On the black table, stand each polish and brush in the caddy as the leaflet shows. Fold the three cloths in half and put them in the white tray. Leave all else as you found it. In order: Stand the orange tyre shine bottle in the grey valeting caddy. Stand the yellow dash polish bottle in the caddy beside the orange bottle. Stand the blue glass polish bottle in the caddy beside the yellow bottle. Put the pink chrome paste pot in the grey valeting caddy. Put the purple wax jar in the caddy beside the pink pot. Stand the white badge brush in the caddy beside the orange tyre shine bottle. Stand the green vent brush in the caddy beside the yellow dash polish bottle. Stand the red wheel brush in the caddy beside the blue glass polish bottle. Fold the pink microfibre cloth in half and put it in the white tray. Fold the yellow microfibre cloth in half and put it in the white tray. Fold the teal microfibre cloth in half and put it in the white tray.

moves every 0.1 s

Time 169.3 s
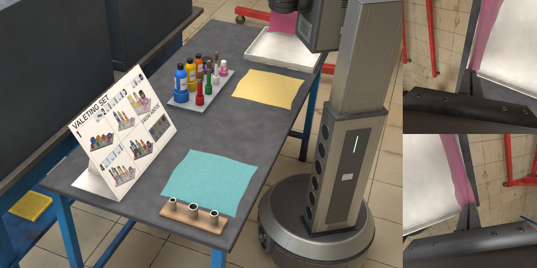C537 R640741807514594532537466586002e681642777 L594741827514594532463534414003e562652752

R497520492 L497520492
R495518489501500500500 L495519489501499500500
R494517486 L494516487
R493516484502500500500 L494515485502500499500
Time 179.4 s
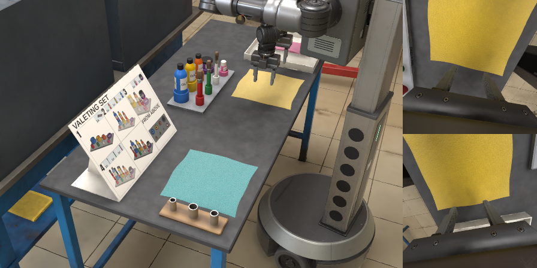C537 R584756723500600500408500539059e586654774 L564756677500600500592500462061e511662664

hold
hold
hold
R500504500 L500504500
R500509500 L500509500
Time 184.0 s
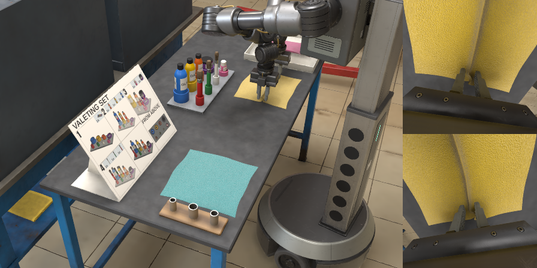C537 R584777723500600500408500539021e588674774 L565777677500600500592500461021e513681661

R500502501
hold
R499502501500500500492 L500502500500500500492
hold
hold
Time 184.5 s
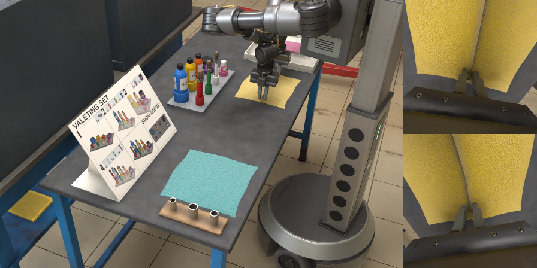C537 R584777723500600500408500539013e588674774 L565777677500600500592500461014e513681661

hold
R500503500500500500493 L500502500500500500493
R500502500500500500493 L500502500500500500493
hold
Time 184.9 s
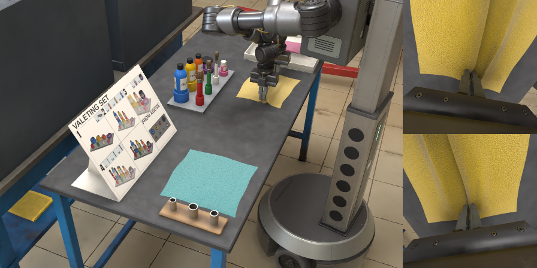C537 R584777723500600500408500539004e588674774 L565777677500600500592500461005e513681661

hold
R500503501
hold
R500502501
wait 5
R500503501
hold
hold
R500502501
hold
hold
hold
hold
R500503501
hold
R500502501
hold
hold
hold
R500503501
hold
hold
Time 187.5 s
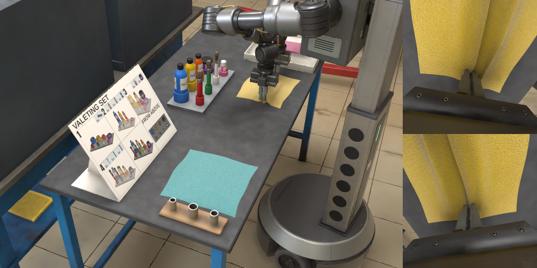C537 R584777723500600500408500539004e588674774 L565777677500600500592500461005e513681661

R500502501
hold
hold
hold
hold
R500503501
hold
hold
R500502501
hold
hold
hold
hold
R500503501
hold
hold
R500502501
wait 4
R500503501
hold
hold
R500502501
R500501501 L499501500
L499500500
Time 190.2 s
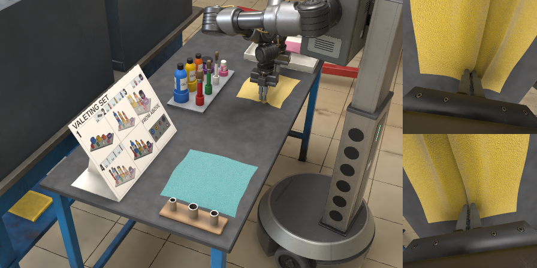C537 R584777723500600500408500539004e589674774 L565777677500600500592500461005e513681661

R500500501
hold
L500500499500500500495
R500500500500500500495
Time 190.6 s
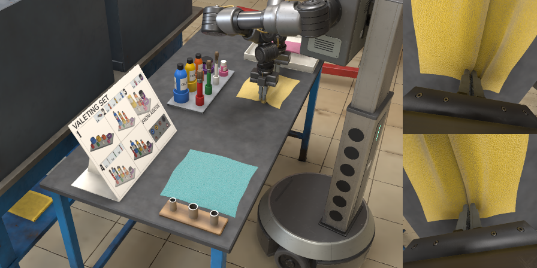C537 R584777723500600499408500539004e589674775 L565777677500600500592500461004e513681661

hold
hold
hold
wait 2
R500497501501500500500 L500497500
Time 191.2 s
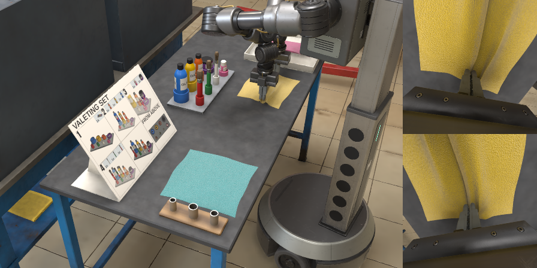C537 R584777723500600499408500539002e589674775 L565777677500600500592500461003e513681661

R500493501 L500493500500501500500
R500486500 L500486500
R501481500 L500481499
R500477500 L500476499
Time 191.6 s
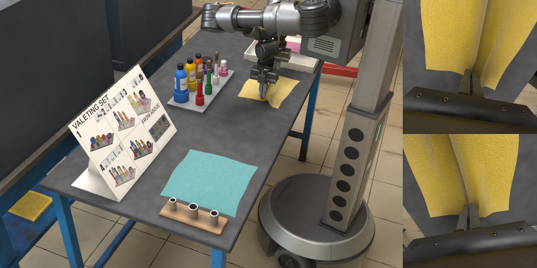C537 R584772723500600500408500539002e588670775 L565772677500600500592500461003e512677661

R501474501 L500474499
R500473500 L500473500
R500473500 L500473500
R500473500 L500473499
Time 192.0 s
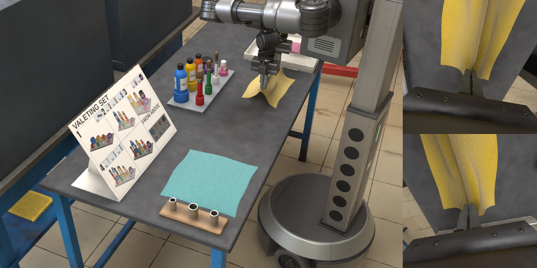C537 R584762723500600500408500539002e587661775 L565762677500600500592500461003e511669663

R501472500e498472498 L500473500e499470505
R500473501 L499473500e502464506
R499473501 L498473501e503459505
R498474502500501500500 L496473502500501500500e501462500
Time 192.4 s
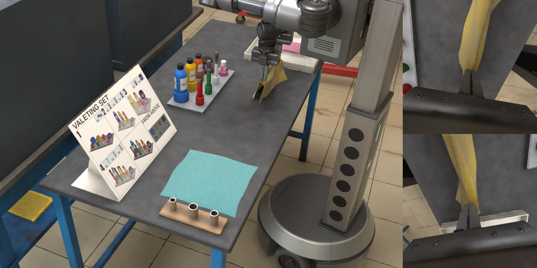C537 R584751723500600500408500539002e587651775 L564751677500600500592500461003e512655665

R496474503501502500500 L493474504500502500500e498468494
R494475504501503500500 L490475505500503499500e496473488
R493476504500504500500 L487476506499504500500
R492478505500504500500 L485478508499504500500
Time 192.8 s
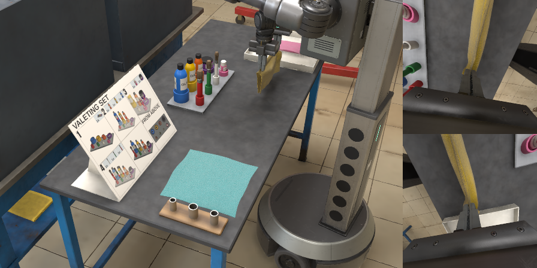C537 R582741724499600500409499542002e589641776 L561741679500600500590500457003e510643662

R491479506500504499500 L485479509500504500500
R491481507500504500500 L484481510500504500500
R491483505500504500500 L485483508500504500500
R493487504500503500500 L488488506500503500500
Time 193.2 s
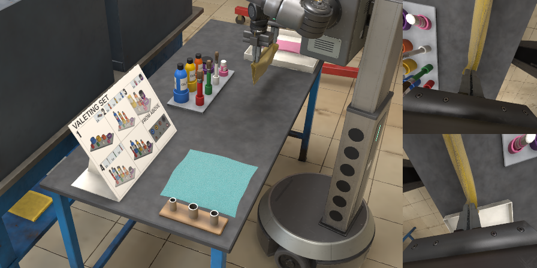C537 R578734727499600500412500547002e592635778 L555734683500600500588500453003e508636656

R495491503500502500500 L492491504500502500500
hold
hold
L500500500
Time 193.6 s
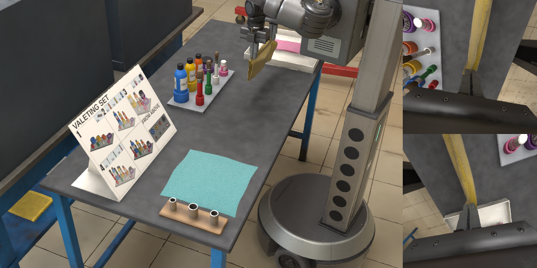C537 R577731727499600500413500549002e593633778 L553731684501600500587500451003e508634654

hold
hold
hold
hold
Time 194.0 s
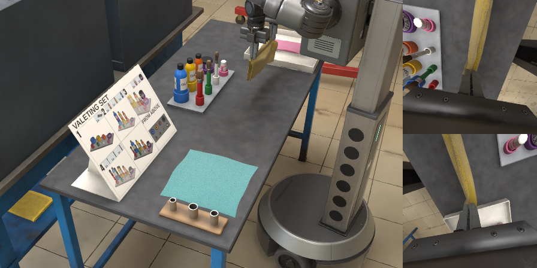C537 R577731727499600500413500549002e593633778 L553731684500600500587500451003e508634654

hold
hold
hold
hold
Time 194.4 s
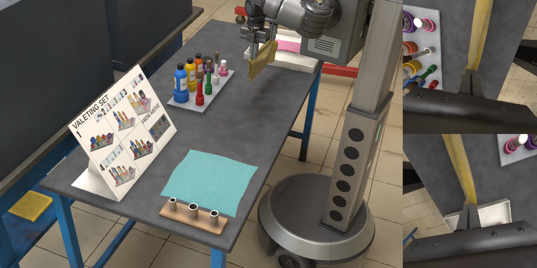C537 R577731727499600500413500549002e593633778 L553731684500600500587500451003e508634654

hold
hold
hold
hold
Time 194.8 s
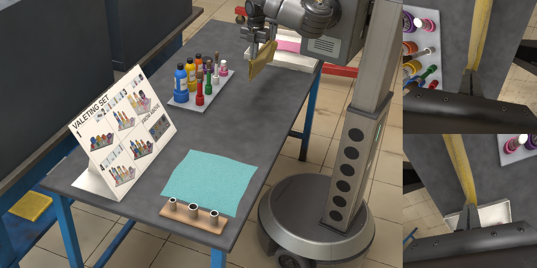C537 R577731727499600500413500549002e593633778 L553731684500600500587500451003e508634654

hold
hold
hold
hold
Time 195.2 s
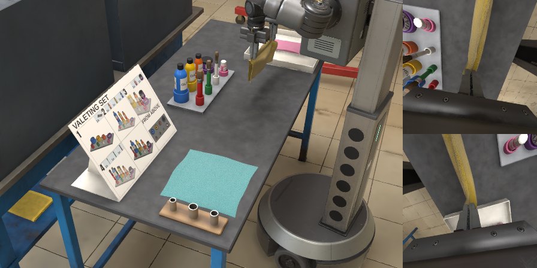C537 R577731727499600500413500549002e593633778 L553731684500600500587500451003e508634654

hold
hold
hold
hold
hold
